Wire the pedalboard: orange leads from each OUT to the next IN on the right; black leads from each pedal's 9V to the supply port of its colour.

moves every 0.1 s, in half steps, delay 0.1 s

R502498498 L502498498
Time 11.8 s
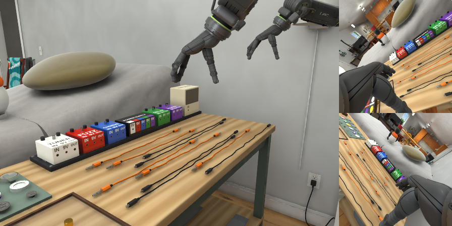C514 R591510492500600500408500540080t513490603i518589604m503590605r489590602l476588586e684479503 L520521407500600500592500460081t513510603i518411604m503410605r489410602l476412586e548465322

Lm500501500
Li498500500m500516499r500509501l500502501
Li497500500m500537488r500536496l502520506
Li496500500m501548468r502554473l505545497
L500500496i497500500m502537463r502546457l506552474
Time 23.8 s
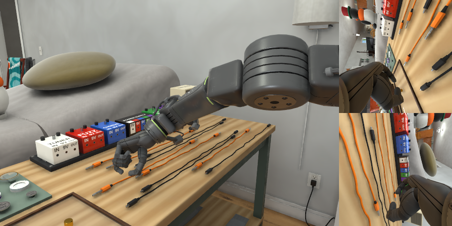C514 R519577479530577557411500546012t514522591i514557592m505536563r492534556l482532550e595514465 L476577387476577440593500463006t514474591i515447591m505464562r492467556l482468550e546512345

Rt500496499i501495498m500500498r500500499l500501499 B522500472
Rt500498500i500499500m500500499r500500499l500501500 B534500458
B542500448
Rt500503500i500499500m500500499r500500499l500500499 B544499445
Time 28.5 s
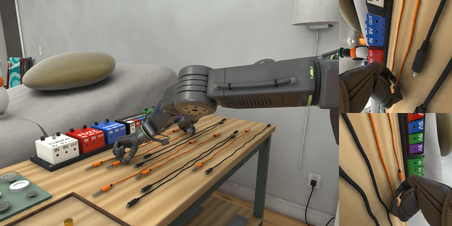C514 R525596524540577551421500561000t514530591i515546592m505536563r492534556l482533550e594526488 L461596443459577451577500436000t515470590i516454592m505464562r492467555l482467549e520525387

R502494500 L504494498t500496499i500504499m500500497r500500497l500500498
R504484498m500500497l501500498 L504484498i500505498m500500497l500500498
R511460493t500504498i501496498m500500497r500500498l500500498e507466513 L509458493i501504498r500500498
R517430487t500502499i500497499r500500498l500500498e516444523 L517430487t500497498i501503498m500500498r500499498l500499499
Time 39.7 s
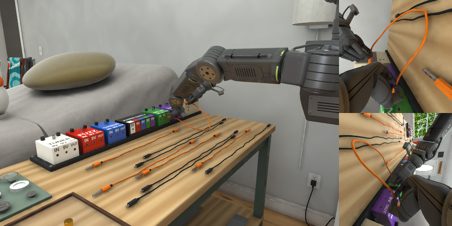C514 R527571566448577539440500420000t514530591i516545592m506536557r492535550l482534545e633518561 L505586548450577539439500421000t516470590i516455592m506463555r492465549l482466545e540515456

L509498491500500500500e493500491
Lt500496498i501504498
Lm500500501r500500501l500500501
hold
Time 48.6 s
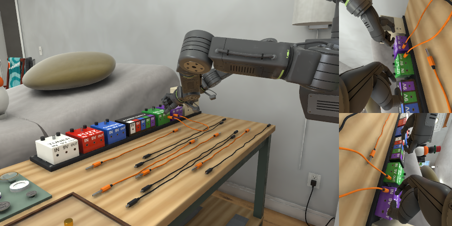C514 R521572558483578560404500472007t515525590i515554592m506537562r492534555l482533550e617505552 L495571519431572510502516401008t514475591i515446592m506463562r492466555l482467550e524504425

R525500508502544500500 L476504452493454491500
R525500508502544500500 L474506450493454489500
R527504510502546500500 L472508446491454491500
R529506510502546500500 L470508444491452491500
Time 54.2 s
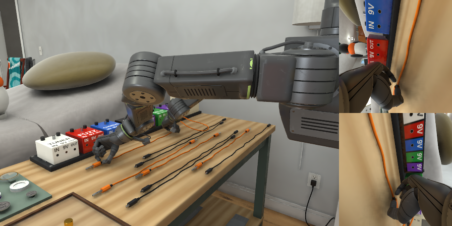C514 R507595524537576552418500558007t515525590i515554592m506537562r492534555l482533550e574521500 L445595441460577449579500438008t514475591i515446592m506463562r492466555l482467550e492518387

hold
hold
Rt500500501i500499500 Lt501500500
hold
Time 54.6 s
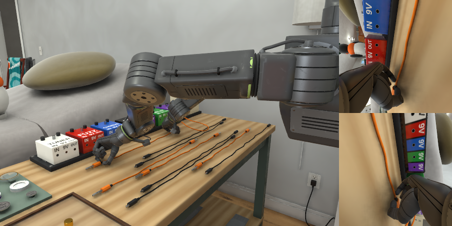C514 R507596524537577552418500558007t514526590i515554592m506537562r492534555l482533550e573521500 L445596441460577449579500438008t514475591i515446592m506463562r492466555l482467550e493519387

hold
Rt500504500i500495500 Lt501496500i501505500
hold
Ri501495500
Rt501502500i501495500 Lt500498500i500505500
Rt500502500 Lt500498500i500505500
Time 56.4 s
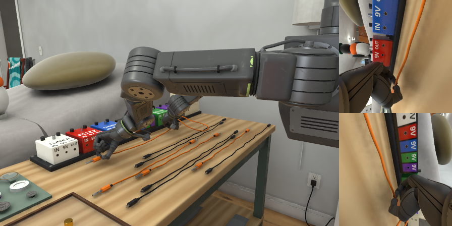C514 R507589524537577552418500557000t515531591i516546592m506537557r492533551l482533546e575516501 L445589441460577449579500438000t515470591i516455592m506463557r492466551l482467546e492515385

R510368495m500500501e516402501 L509368493e500424472
R508372495e515402493 L508372495e504430474
R508382497t501504498i501496498e513410487 L506382494e506438478
R506398496t501505498m500500499r500501499e511428487 L506398496500500500500i501504498r500500499e509444485
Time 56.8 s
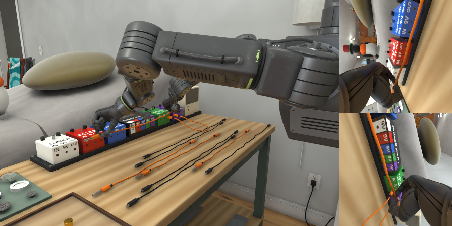C514 R508569523536577553418500557000t514530591i516546592m506537557r492534551l482534545e578501503 L446569440460577450579500438000t515470591i516455592m506463556r491465551l482466546e491502379

R504414498t500504499i500497499e509442487 L504414498l500500499e513446493
R502436498i500497499m499500500e505458486 L502436498i500503499e514454501
R502460500r500500501 L502462500i500503499l501500500
Lr500500501
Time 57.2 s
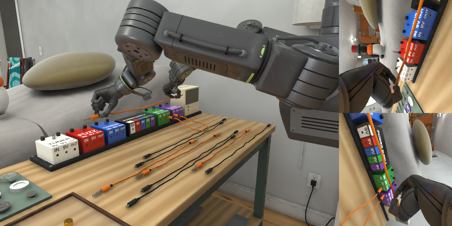C514 R508554523537577552418500557000t514531591i516546592m506537556r492535550l482534545e580489501 L446554440460577450578500438000t515470591i516455592m506463556r491466550l482466545e493493377

Lm500500501l500500501
hold
L502498498
R502500498 L504498500500502500500
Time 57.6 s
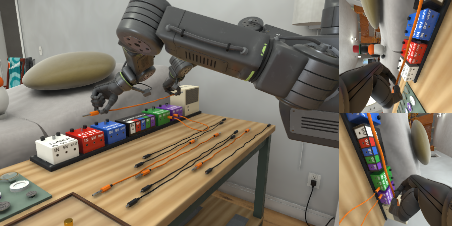C514 R508552523537577552418500558000t514531591i516546592m505537557r492535551l482534545e581488500 L446552440460577450578500438000t515470591i516455592m506463557r492466551l482466546e494491377

R495500490500490500500 L515498513500510500500
R485500481500478500500 L526502528500522500500
R476502470500466500500 L541504545500534500500
R473504466500460500500 L548510556500542500500
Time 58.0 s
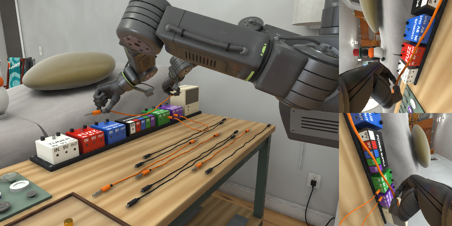C514 R507552522535577554416500554000t514531591i516546592m505537557r492535551l482534545e581488500 L448552442458577451576500435000t515470591i516455592m506463557r492466551l482466546e494491377

R471506464500456500500 L550514558500544500500
R471508464500454500500 L550518558500546500500e501504512
R471510466500452500500 L546522554500548500500e499506510
R473512466500452502500e510522521 L544526552500548500500e499510508
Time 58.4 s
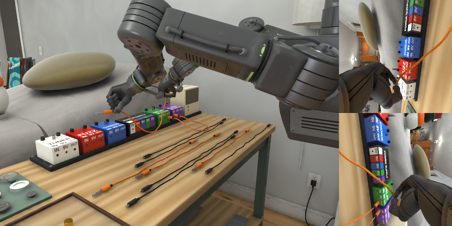C514 R501553516519577561404500529000t514531591i516546592m505537557r492535551l482534545e582488501 L456555453446576464555500417000t515470591i516455592m506463557r492466551l482466546e494491378

R474514470500452502500e512528523 L542530549502548500500e496516506
R476518472500452502500 L538534547502548500500i501504498
R478518476500452500500t501504498i501496498 L537536545500548500500t501496498m500500499r500499499l501500499
R478520476500452500500r500500499 L533538541500548500500t501495498m500500498
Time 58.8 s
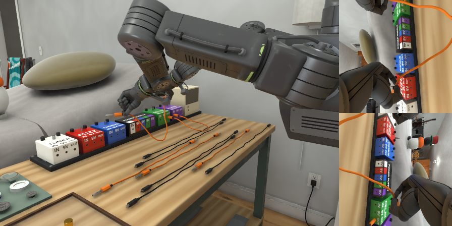C514 R496556511502577564400500503000t514531591i516546592m505537557r492535551l482534545e584491504 L462560462438576480530500405000t515470591i516455592m506463557r492466551l482466546e494493380

R480520478500454500500t501505497i501495497m500500499 L529540536500548500500i501505497r500499498
R479522480500454502500r500500498l500500499 L525542534502548500500m500500498l500500499
R481522482500454502500m500500498 L524542532502546498500
R481524486500452500500l500501499 L520542532500546498500
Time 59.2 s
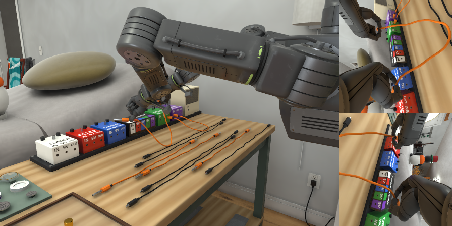C514 R492559508487576563402500479000t515531591i516545592m505537556r492535550l482534545e586494507 L466566468435576495507499400000t515470591i516455592m506463555r492465549l482466545e492497380

R483522489500452500500 L518542529500548500500e499520510
R483524491498452500500e502522506 L514542527500548500500e499520512
R485524493498452500500e500522506 L512542523500548500500e501520514
R486524495498454500500e492512497 L508540523500546500500e500520520
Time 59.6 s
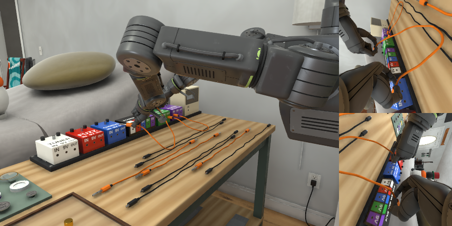C514 R487564506469577556413501451000t515531591i516545592m505537555r492535549l482535544e587497508 L469574474437576514477499403000t515470591i516455592m506463554r492465549l482466544e492501381

R486522497500456500500e481492484 L505534518502544500500e504512524
R486518499502462502500e486514495 L501530516502540500500e508508529
R486512501502464502500i501496498r499501499e503558514 L499526512500536500500
R490514503500466502500r499500500 L497524512500536500500t500496498i500503498
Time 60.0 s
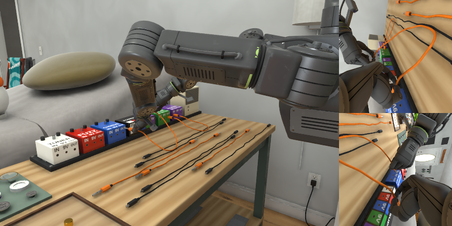C514 R484567505457577547427501431000t515531591i516545592m505537555r492535549l482535544e585498508 L470580478442576529454500411000t515470591i516455592m506463554r492465549l482466544e492503384

R492516505498468502500 L495522512500530500500t500497498m500500501
R489518509 L493524513500520500500m500500502r500500501l500500501
R487518509500488502500 L491524511500510500500
L493516510
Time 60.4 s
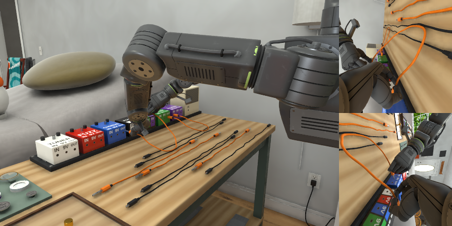C514 R482570506450577540438500422000t515531591i516545592m505537555r491535549l482535544e588512512 L469583481447576537441499419000t515470591i516455592m506463555r492465549l482466545e494505388

Rr500501499
Rt500503499i500497499r500501500
Rm500500501r500500501l501499501 L502498498
Rm500500502
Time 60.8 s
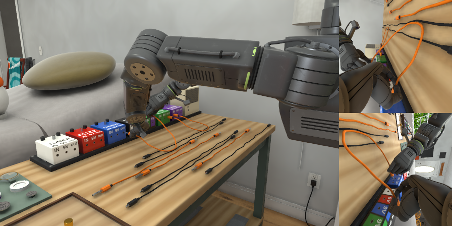C514 R481572507449577539440500420000t515531591i516546592m505537555r491536549l482535544e587516511 L468586482448576538440500420000t515470590i516455592m506463556r492465550l482466545e494507390

hold
hold
L500500500498502498500
L498500500496504496500
L496498502496504494500
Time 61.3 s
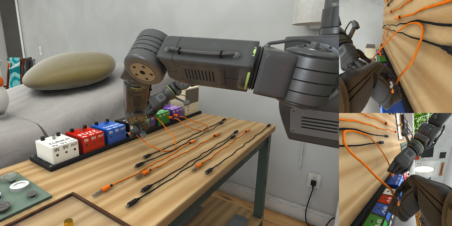C514 R481572507449577539440500420000t514531591i516546592m505537556r491535550l482534545e587516511 L468586482448576538440500420000t515470590i516455592m506463556r492465550l482466545e494507391

L496498502496504494500
L496498502
L496498504
L494498504
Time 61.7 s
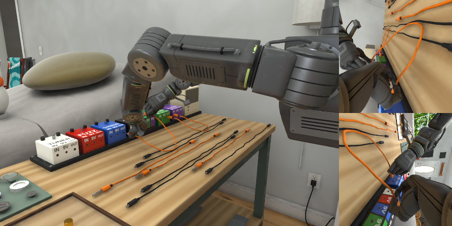C514 R481572507449577539440500420000t514531591i516546592m505537556r491535550l482534545e587516511 L468586482452579538438500421000t515470590i516455592m506463556r492465550l482466545e496505394

L494500506
L492498505
L492498505e503514512
Le500514504
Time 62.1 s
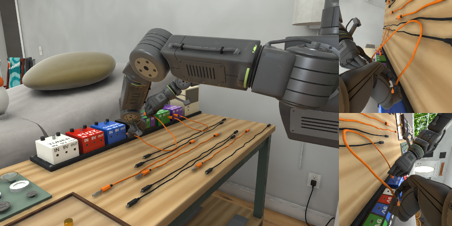C514 R481572507449577539440500420000t514531591i516546592m505537556r491535550l482534545e587516511 L466586484452579538438500422000t515470590i516455592m506463556r492465550l482466545e497506396

hold
hold
hold
hold
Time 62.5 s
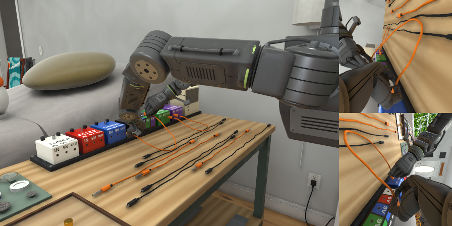C514 R481572507449577539440500420000t514531591i516546592m505537556r491535550l482534545e587515511 L465586484452579538438500422000t515470590i516455592m506463556r492465550l482466545e497507396

L494498504
L487500507
L483500513
L481498513
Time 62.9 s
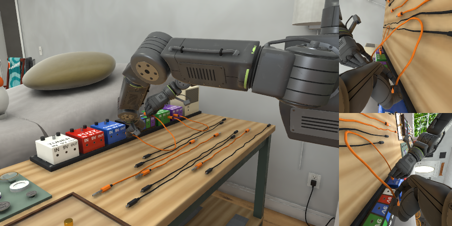C514 R481571507449577539440500420000t514531591i516546592m505537556r491535550l482534545e587515511 L464586485452579538438500422000t515470590i516455591m506463556r492465550l482466545e497508396

L479498514e510524521
L481498515t500496499r500501501e508528521
L479498514e508532521
R500500498 L475498516t499495499i501504499r500500499e512530521
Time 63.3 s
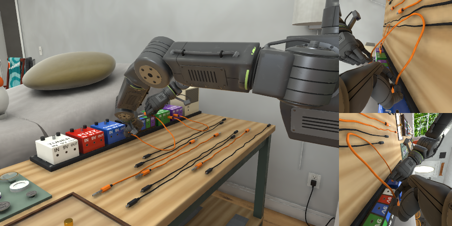C514 R481571507449576539440500420000t514531591i516546592m505537556r491535550l482534545e587516511 L462586487453579538437500422000t516470589i516455591m506463556r492465550l482466545e498510399

L477498514i501505499m500500499l501500499e510526521
L485498507m500500498e507514509
L496498498r500499499e500506500
L502498494e497498492
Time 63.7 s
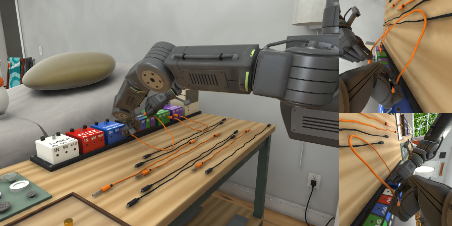C514 R481571507449576539440500420000t514531591i516546592m505537556r491535550l482534545e587516511 L460586488453579538437500422000t517470590i516455591m506463555r492465549l482466545e499513401

L507498490e493494487
L509498491e491500487
hold
Lt500496498
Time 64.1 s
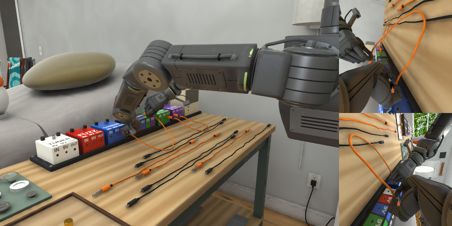C514 R480572507449577539440500420000t514531591i516546592m505537556r491535550l482534545e587516511 L460586488452579538438500422000t515469590i516455593m506463554r492464549l482466545e498512399

Li500504497
Li500505497m500500501
Lt501495498i501505497
hold
Lt500496498i501504497
L506498494t500499499i500499498m500500503r500502502l500500501
L508496495t500504500i499494499m499500505r500501503l500501503
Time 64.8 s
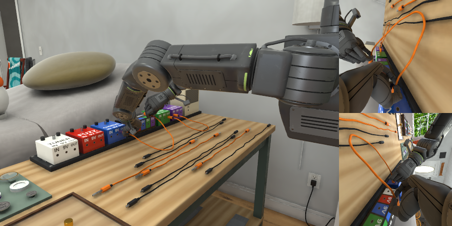C514 R480572507449577539440500420000t514531591i516546592m505537556r491535550l482534545e587515511 L461586487452579538438500422000t515469591i516455593m506463555r492464549l482466545e497512398

L509492493t500505500i499493499m499500505r500501506
R512498505 L508482495t500505500i499493500m500500505e497494490
R527500518 L512466495500498502500t500503500i499497500r500501504l500500501e495478486
R547504538 L518452499502498502500l500500501e495468484
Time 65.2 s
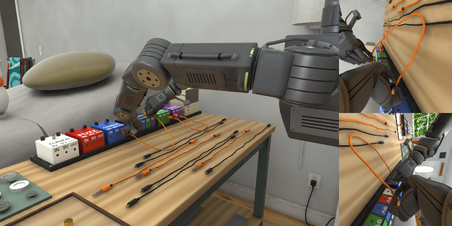C514 R481572507449577539440500420000t514531591i516546592m505537556r491535550l482534545e587515511 L462585487452579538438500422005t514473591i515448591m505463561r492466554l482467547e497511397

R570506558 L528444506502498502500l500500501
R583514571500498500500 L538446521502498502500l500500501
R588524577 L551454540502498502500l500500501
R583536573e572538524 L562462559502498502500l500500501
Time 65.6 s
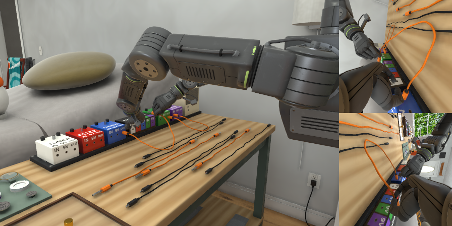C514 R490573515448576539440500420000t514531591i516546592m505537556r491535550l482534545e597517516 L465577488451578538439500421007t514475591i515447592m506463563r492467556l482467548e497504395

R567544563 L568472576502498502500
R549546546 L570478584502498502500l500500501
R530546530 L566488581
R517538519 L555492568
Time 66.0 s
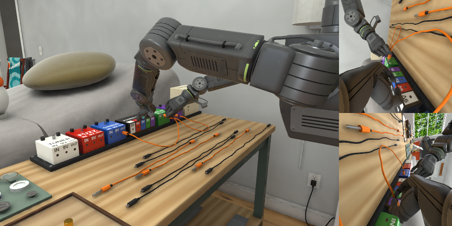C514 R502579526448577538440500420000t514531591i516546592m505537556r491535550l482534545e607524519 L476572499449577538440500420007t514475591i515447592m506463563r492467556l482467549e503499404

R507528509 L542494551502500502500
R502516502 L528496532
R500506496
hold
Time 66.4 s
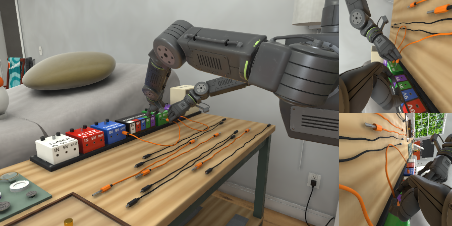C514 R504585529448577538440500420000t514531591i516546592m505537556r491535550l482534545e608528519 L483572509449577538440499420007t514475591i515447592m506463563r492467556l482467550e510500413

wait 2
R500498498
hold
L500500496
hold
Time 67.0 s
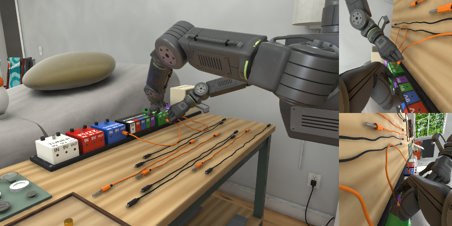C514 R504585529448577538440500420000t514531591i516546592m505537556r491535550l482534545e608528519 L484571510448577538440499420007t514475591i515447592m506463563r492467556l482467550e510500413

hold
L500498496
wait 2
R498498498500498496500 L500498496
R496498500496496494500
R496498502496496494500
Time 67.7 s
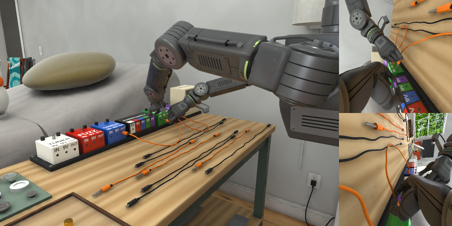C514 R504586529449577538440500420000t514531591i516546592m505537556r491535550l482534545e608528519 L484572510448577538440500420007t514475591i515447592m506463563r492467556l482467550e510500413

R496500502494496494500
R496498502
R494498502
R492498503
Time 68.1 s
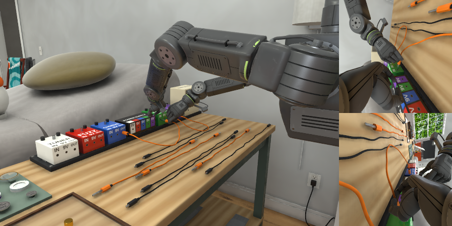C514 R503586529451580535442500418000t514531591i516546592m505537556r491535550l482534545e606529518 L484572510448577538440500420007t514475591i515447592m506463563r492467556l482467550e510500413

R490498505
R490496505
R492496503
R494498502
